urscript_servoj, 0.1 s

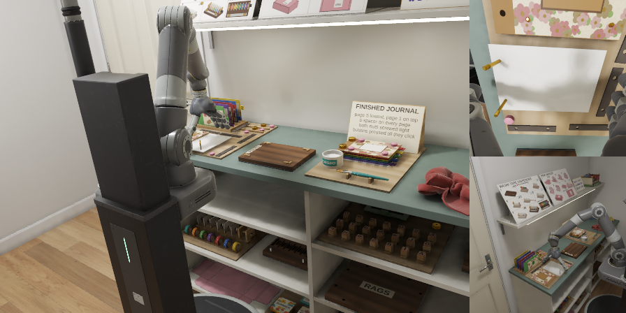R joints -20 23 14 106 -23 59 22, 507 266 869, 2 0 -100, 100 -1 2, 152, tips 0 -114 161, 30 112 163, 0 112 163, -30 112 163. Torso joints 632. Base. Camera -722 -909 1435, 71 60 -37, 61 -79 -11
servoj([-0.3419, 0.4016, 0.2402, 1.8537, -0.4064, 1.0357, 0.3762])
rq_move(0)
set_thumb([0.000, -0.114, 0.161])
set_index([0.030, 0.112, 0.163])
set_middle([0.000, 0.112, 0.163])
set_ring([-0.030, 0.112, 0.163])
set_torso([0.632])
set_base([0.000, 0.000, 0.0000])

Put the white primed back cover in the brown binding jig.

servoj([-0.3444, 0.4068, 0.2390, 1.8593, -0.4053, 1.0213, 0.3848])
set_thumb([0.000, -0.114, 0.160])
set_index([0.030, 0.113, 0.163])
set_middle([0.000, 0.113, 0.163])
set_ring([-0.030, 0.113, 0.163])
set_base([0.000, 0.000, -0.0003])
